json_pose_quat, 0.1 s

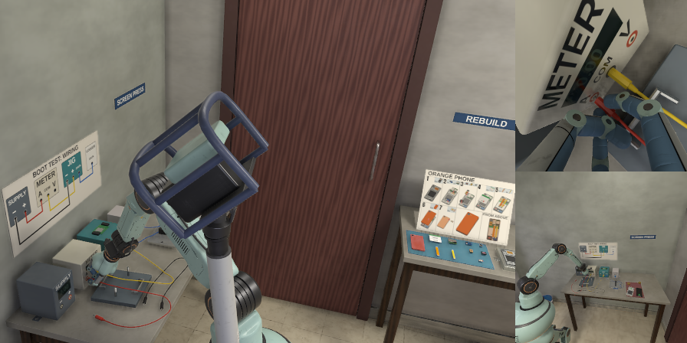R 575 -255 846, 58 -1 -82, -82 0 -58, 16, tips 0 25 106, 12 6 144, -9 3 142. Base. Camera -250 988 2006, 17 -88 -43, -97 -22 8
{"arm": {"position": [0.575, -0.255, 0.846], "rotation": [0.212, -0.674, 0.673, -0.217], "gripper": 0.016, "thumb": [0.000, 0.025, 0.106], "index": [0.012, 0.006, 0.144], "middle": [-0.009, 0.003, 0.142]}, "base": [0.000, 0.000, 0.000]}

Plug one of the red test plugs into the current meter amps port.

{"arm": {"position": [0.582, -0.255, 0.846], "rotation": [0.213, -0.674, 0.673, -0.218], "gripper": 0.001, "thumb": [0.000, 0.025, 0.107], "index": [0.000, 0.002, 0.138], "middle": [0.002, 0.001, 0.136]}}
